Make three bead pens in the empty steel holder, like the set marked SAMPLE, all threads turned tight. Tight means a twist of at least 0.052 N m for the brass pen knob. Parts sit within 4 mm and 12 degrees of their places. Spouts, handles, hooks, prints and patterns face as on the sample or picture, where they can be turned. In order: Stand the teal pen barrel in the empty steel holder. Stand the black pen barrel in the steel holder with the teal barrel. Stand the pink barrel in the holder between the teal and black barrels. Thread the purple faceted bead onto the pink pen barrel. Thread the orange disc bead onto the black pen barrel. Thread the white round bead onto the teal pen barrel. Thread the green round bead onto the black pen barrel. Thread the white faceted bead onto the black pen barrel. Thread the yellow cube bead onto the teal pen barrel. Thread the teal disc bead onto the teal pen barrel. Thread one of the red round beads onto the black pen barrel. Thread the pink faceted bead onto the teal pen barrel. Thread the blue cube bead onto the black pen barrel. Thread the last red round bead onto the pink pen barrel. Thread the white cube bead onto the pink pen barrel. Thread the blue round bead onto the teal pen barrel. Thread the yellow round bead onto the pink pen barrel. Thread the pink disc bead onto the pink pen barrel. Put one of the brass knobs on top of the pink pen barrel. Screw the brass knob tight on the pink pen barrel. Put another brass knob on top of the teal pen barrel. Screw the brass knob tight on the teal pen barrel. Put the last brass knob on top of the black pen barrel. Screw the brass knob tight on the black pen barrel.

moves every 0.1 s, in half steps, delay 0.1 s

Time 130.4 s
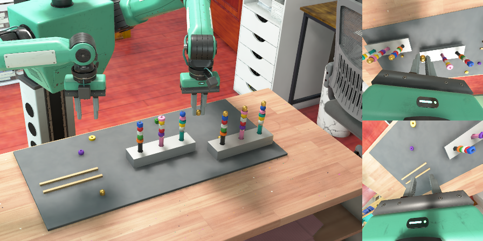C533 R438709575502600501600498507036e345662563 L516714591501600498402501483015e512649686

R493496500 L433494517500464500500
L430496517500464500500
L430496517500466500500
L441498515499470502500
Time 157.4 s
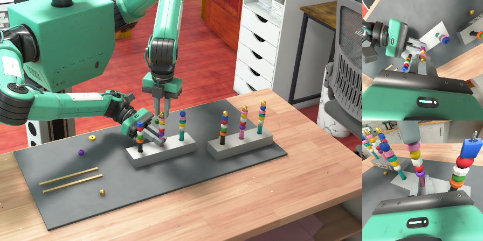C533 R494743595581530450447500415013e390691561 L491721596500600501594500466019e496634684

L498498503500500500497
hold
hold
hold
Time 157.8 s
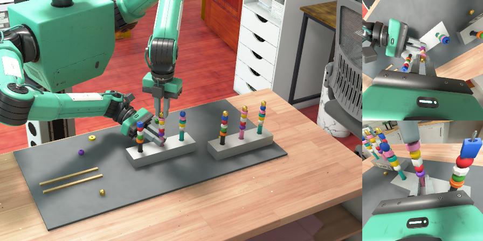C533 R494743595581530450447500415013e390692561 L491721596501600501594500465015e496634684

L501500503499530502500
L501500503499560502500
L501500503500586500500
L499500504500602500500
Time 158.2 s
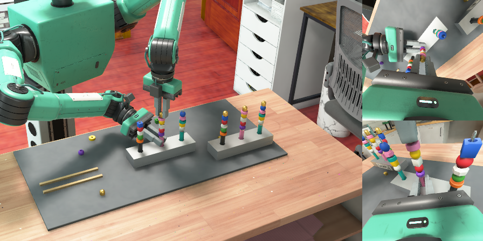C533 R494743595581530450447500415013e390692561 L491721596501600501580500440015e498636685

L499502504500608500500
L501502503500612500500
L501502503500612500500
L501502503500612500500e529534501
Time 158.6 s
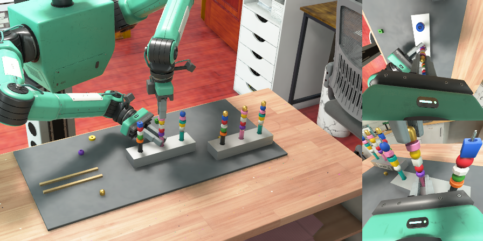C533 R494743595581530450447500415013e390692561 L491721596502600500511500401015e506642686

L499502504500612500500
L499502504500612500500
L501502503500610500500
L501502503502612501500
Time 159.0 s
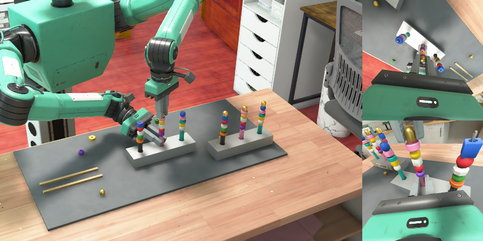C533 R494743595581530450447500415013e390692561 L491721595502600499434500425015e512648687

L499502504502612501500e519532496
L499502504500612500500
L499502504500610500500
L501502503500610500500
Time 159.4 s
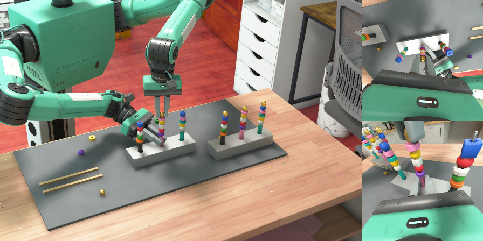C533 R494743595581530450447500415013e390691561 L491721595501600498400501498015e516654687

L501502503500612500500
L501502503502612501500e511530495
L501502503502610501500
L499502504500612500500
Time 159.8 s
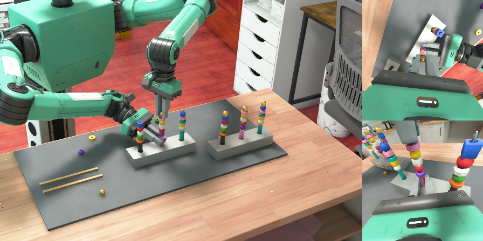C533 R494743595581531450447500415013e390691561 L491721595499600498431501572015e519660686

L499502504500612500500
L501502503501612498500
L501502503501610498500e503522492
L501502503500608500500
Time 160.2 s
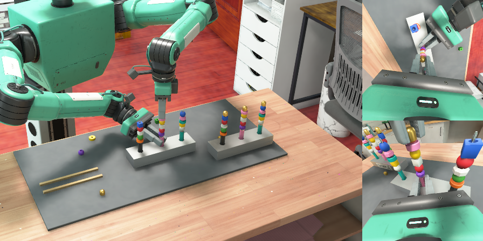C533 R494743595581531450447500415013e390691561 L490721595499600499506501600015e521666686

L501502503500594500500
L502502504500572500500
L501502503500542500500
hold
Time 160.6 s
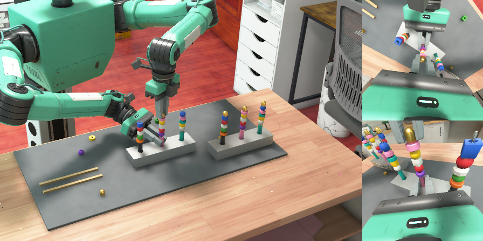C533 R494743595581531450447500415013e390691561 L491721596499600500563501577015e522669685

hold
hold
L501502503500470500507
L501502503500438500500e496488499
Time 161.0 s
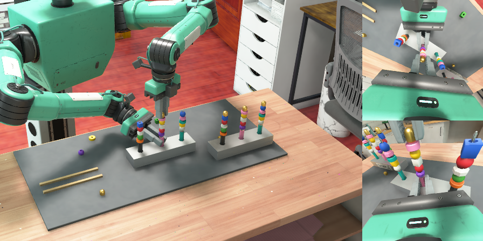C533 R494743595581531450447500415013e390691561 L490721596499600500564501577015e522670685

L501500503500412500500
L499496502500398500500
L498496503499392502500
L501496503497388501500
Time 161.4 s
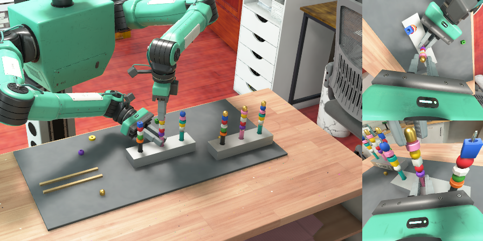C533 R494743595581530450447500415013e390691561 L491721595499600500502500600022e521666685

L501496503500388500500e489476502
L501498503500388500500
L499496502500388500500
L499498504500388500500
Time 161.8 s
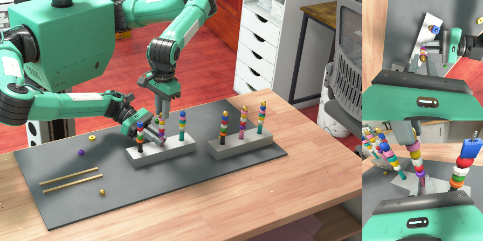C533 R494743595581530450447500415013e390692561 L491721595500600498428501569022e520661686

L499498504497390501500e487474498
L499500504498390499500
L501498503500388500500
L499498502499388502500
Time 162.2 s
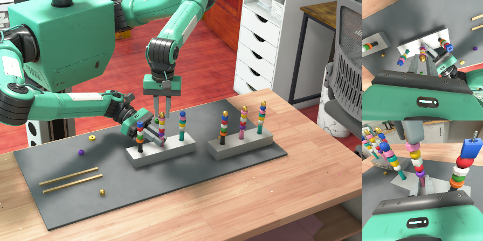C533 R494743595581530450447500415013e390691561 L491721596501600498400501494022e517655687

L501496503499388502500e481474496
L499498504500390500500
L499498504500390500500
L498498503500388500500
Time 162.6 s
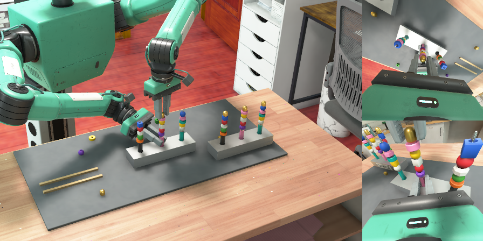C533 R494743595581530450447500415013e390691561 L491721596501600499437500422022e513650687

L499498504500388500500
L499498504500388500500e469474493
L498498503500390500500
L499498502500390500500
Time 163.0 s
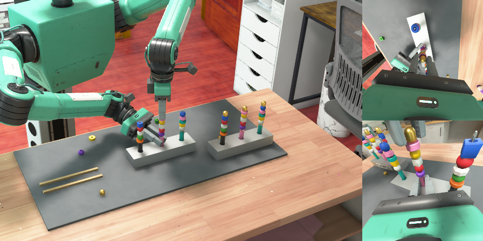C533 R494743595581530450447500415013e390691561 L491721596501600500515500401022e507643686

L501498503500388500500
L501498503500392500497
L498498503500406500500
L498498503500426500500
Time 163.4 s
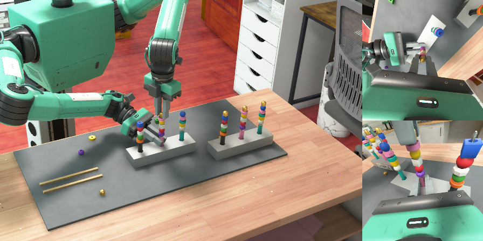C533 R494743595581530450447500415013e390692561 L491721596501600501581500442019e500638685

L499498504500458500500
hold
L501498503
L501498503498500499497
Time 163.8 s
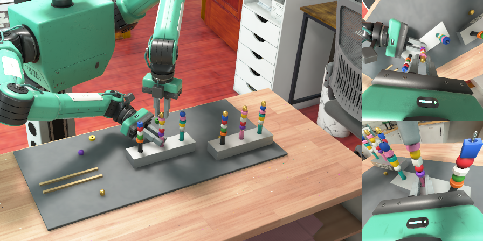C533 R494743595581530450447500415013e390692561 L491721596500600501594500465019e497635685

hold
L498498503500502500497
hold
hold
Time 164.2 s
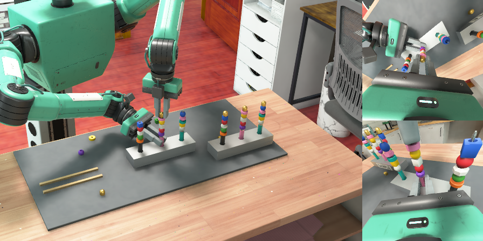C533 R494743595581530450447500415013e390692561 L491721596501600501594500465015e497635685

hold
L501498503499528502500
L501498503500560500500
L501500503500584500500
L499500504500602500500e531528497
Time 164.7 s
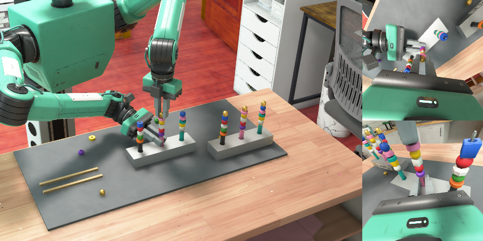C533 R494743595581530450447500415013e390692561 L491721596501600501584500446015e499637685

L499500504500610500500
L499500504500610500500
L501502503500610500500
L501502503500612500500
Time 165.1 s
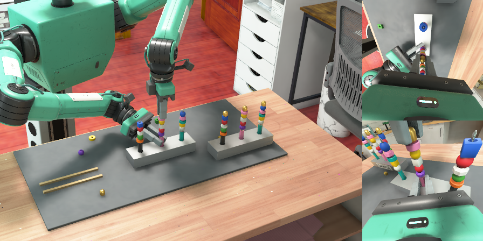C533 R494743595581530450447500415013e390692561 L491721596502600500521500402015e506642686

L499502504502612501500
L499502504502610501500e524534497
L501502503500612500500
L499502504500612500500
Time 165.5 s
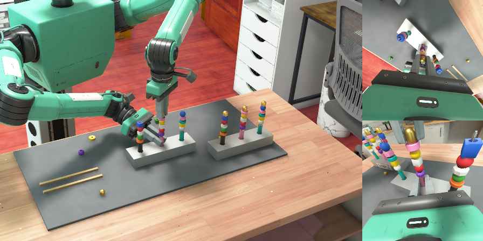C533 R494743595581530450447500415013e390691561 L491721596501600499442500418015e512649686

L499502504500610500500
L501502503500610500500e517530497
L501502503500612500500
L501502503500610500500
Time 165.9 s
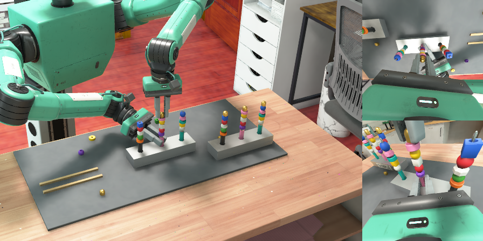C533 R494743595581530450447500415013e390691561 L491721595501600498401500487015e517655687

L501502503500610500500
L501502503501610498500
L501502503501610498500e507526493
L501502503500612500500
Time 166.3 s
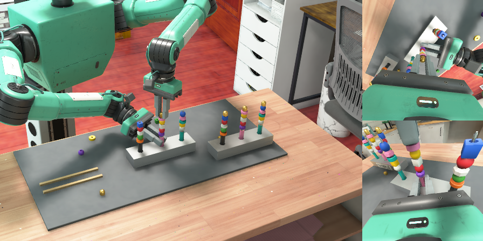C533 R494743595581530450447500415013e390691561 L491721595500600498423501564015e520661686

L501502503500610500500
L501502503500612500500
L501502503501610498500
L501502503501608498500e501520491
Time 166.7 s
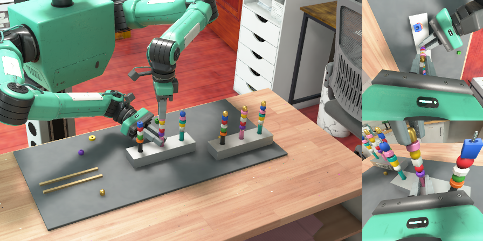C533 R494743595581531450447500415013e390691561 L490721596499600499496501600015e522666686

L501502503500594500500
L501500503500574500500
L501500503500542500500
L501500503500516500500
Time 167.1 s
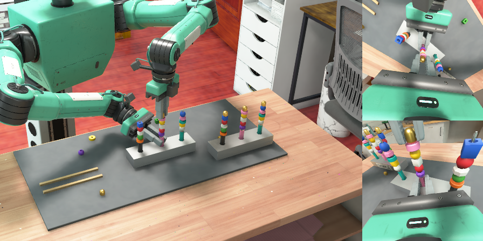C533 R494743595581531450447500415013e390691561 L491721596499600500560501580015e522670685

hold
hold
L499500502500470500507
L499500502500438500500
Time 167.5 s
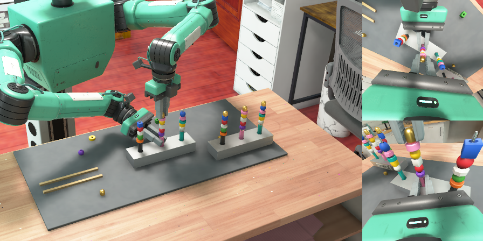C533 R494743595581531450447500415013e390691561 L491721596499600500566501575015e522670685

L499498502500414500500e493484500
L499496504500398500500
L499496504500390500500
L501498503500388500500
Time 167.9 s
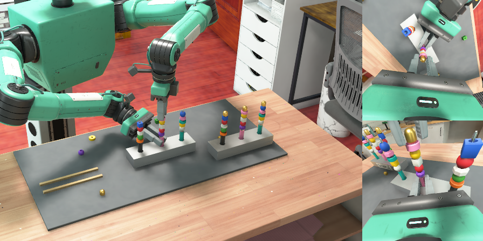C533 R494743595581530450447500415013e390691561 L491721596499600499513501599022e521667685

L499496502497388501500e492478502
L501496503497390501500
L501496503500390500500
L501498503500388500500e485476497
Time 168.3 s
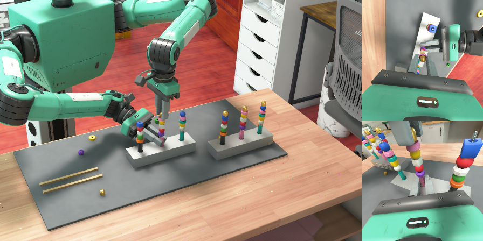C533 R494743595581530450447500415013e390691561 L491721596499600498436501576022e520662687

L498498503500388500500
L498498503499390502500
L501498503499390502500
L501498503500388500500e481474496
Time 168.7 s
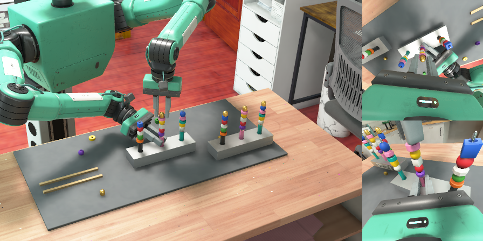C533 R494743595581530450447500415013e390691561 L491721596500600498400500504022e517656687

L499498504500388500500
L498498503500390500500
L499498504500390500500
L499498504500388500500
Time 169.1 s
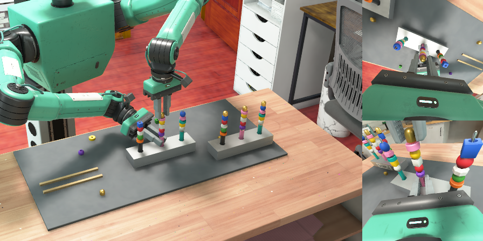C533 R494743595581530450447500415013e390691561 L491721596501600499429500429022e513650687

L501498503500388500500e471472492
L499498502500390500500
L498498503500390500500
L499498504500388500500
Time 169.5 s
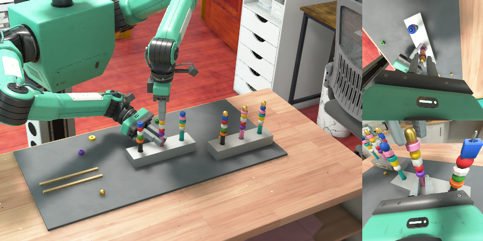C533 R494743595581530450447500415013e390691561 L491721596501600500504500400022e508644686

L499498504500388500500
L499498502500392500497
L499498502500408500500
L501498503500428500500
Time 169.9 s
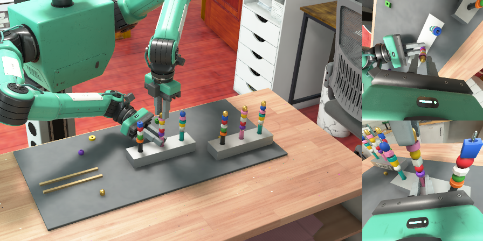C533 R494743595581530450447500415013e390691561 L491721596501600501576500435022e501638685

L499498504500458500500
L499498504
L501498503500498500500
L501498503500500500497
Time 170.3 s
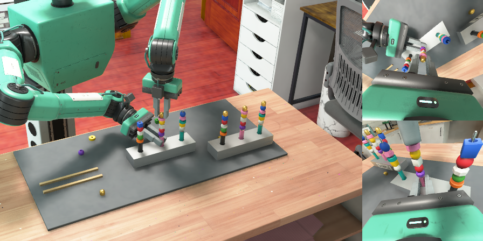C533 R494743595581530450447500415013e390691561 L490721596500600501594500465019e498636685

hold
L499498504500500500497
hold
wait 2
L501500503500530500500
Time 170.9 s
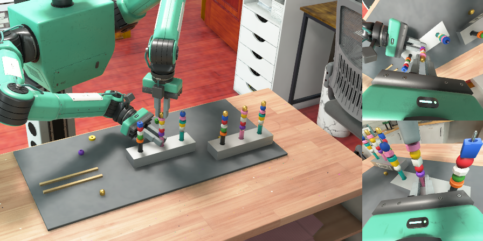C533 R494743595581530450447500415013e390691561 L491721596500600501594500465015e498636685

L501500503500560500500
L501500503500586500500
L499500504500602500500e529528501
L499502504500610500500
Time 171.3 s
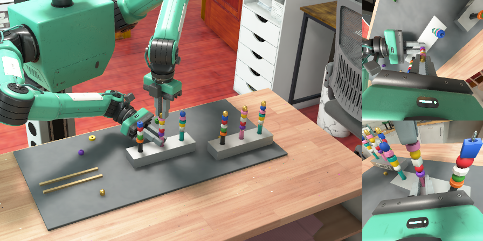C533 R494743595581530449447500415013e390691561 L491721596501600501574500433016e502639685

L498502503500612500500
L499502502500612500500
L501502503500612500500
L499502504500612500500e527534497
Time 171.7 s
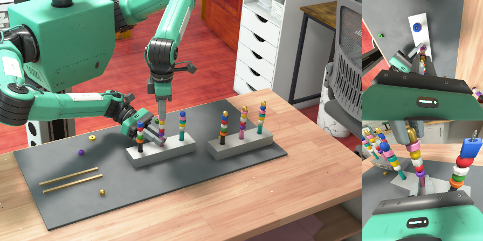C533 R494743595581530449447500415013e390692561 L491721596502600500501500400016e508645686

L499502504502612501500
L498502503502612501500
L499502504500612500500
L499502504500612500500e518530498
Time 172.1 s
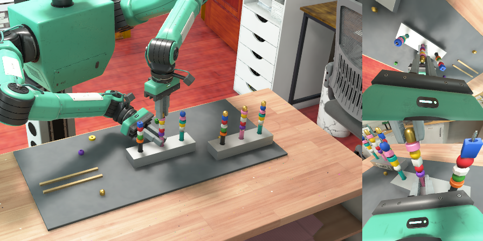C533 R494743595581530449447500415013e390691561 L491721595501600499427500432016e514651686

L501500503501612498500
L499500502501612498500
L501500503500612500500
L501500503500612500500
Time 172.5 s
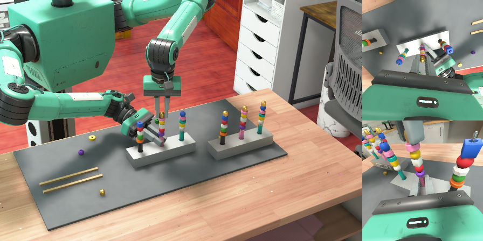C533 R494743595581530449447500415013e390691561 L491721595501600498400501507016e517657686

L501500503500612500500e511528495
L501500503500614500500
L501500503500612500500
L501500503501610498500
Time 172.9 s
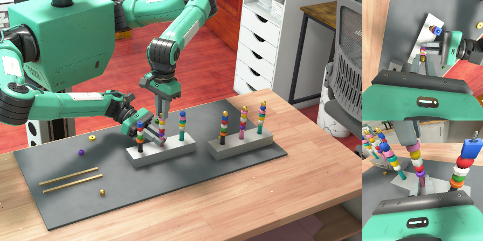C533 R494743595581531449447500415013e390691561 L491721596499600498438501579016e520663686

L499500502501612498500e501522491
L498500503500612500500
L498500503500610500500
L501500503500594500500
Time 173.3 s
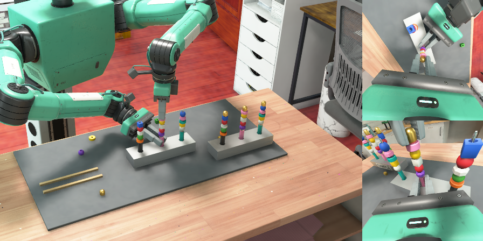C533 R494743595581530449447500415013e390691561 L491721596499600499516501599016e522667685

L498500503500574500500
L498500503500542500500
L498500503500516500500
hold
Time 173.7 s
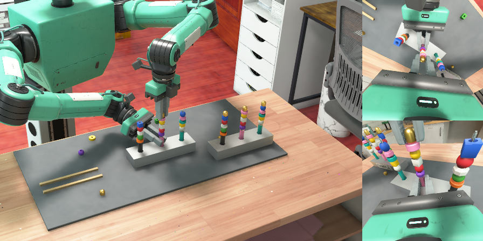C533 R494743595581530449447500415013e390692561 L491721596499600500564501577015e522671685

hold
L501500503500500500494
L501500503500504500500
L501500503500522500494
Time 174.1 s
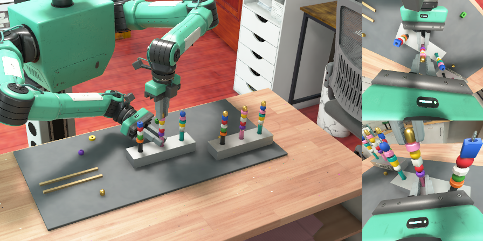C533 R494743595581530449447500415013e390692561 L491721596499600500565501576015e522671685

L499500504500546500500e499504497
L499500504500568500500
L499500504500580500500
L501500503500574500500
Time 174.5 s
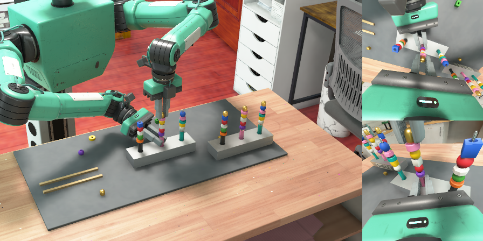C533 R494743595581530449447500415013e390691562 L491721596499600500585501553014e523671684

L501498503500560500500
L501498503500536500500
hold
hold
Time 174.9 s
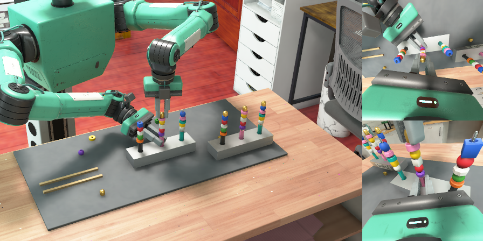C533 R494743595580530449446500416013e390691562 L491721596499600501599501513015e523673684

R499498502501498498514 L498498503500496500500
L498498503500490500500
L499498502500486500500
L501498503500486500511
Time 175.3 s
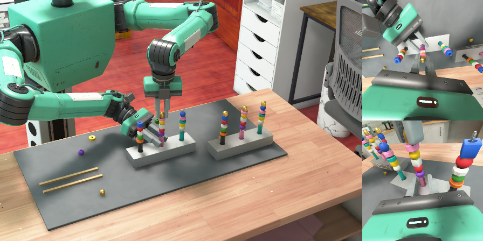C533 R494743595581530449447500415027e390691561 L491721596499600501599501516015e523673684

L499498504498490499500
hold
hold
R498498503 L499496502
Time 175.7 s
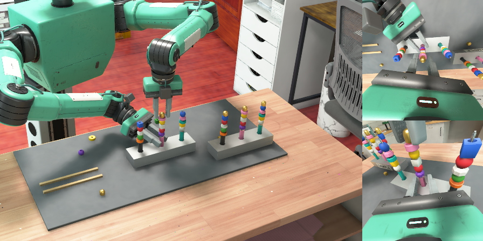C533 R494743595581530450447500415027e390692561 L491721596499600500597501523026e523673684

R490496508 L499484502
R479490517 L502470504
R464480534 L523460513500496500500
R463476547 L546458525500490500506
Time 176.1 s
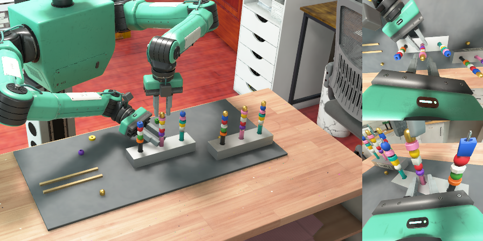C533 R492743596581530450447501415027e389691561 L491718596499600500597500523026e523671684

R503484548e540492516 L573472536500486500500e523488540
R551494543 L590490543500484500500
R567500534 L599498547500482500500
R554502523 L597500546500482500500
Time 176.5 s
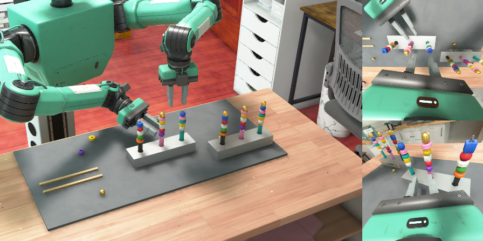C533 R492739605581530450447501415027e396690564 L505713602500600500595500532032e528669693

R531500514 L593498545500484500500
R516498509 L589500544500484500500
R508498506 L587514543500482500500
L581534537500480500500
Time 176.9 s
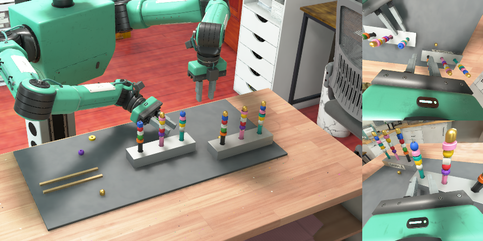C533 R501740608581530450447500415027e404691567 L526713611499600500590501544032e534671704

L561564528501478498500e517530524
L535588517501478498500e514536515
L513598506500482500500e512546504
L502598501500484500500e508548498
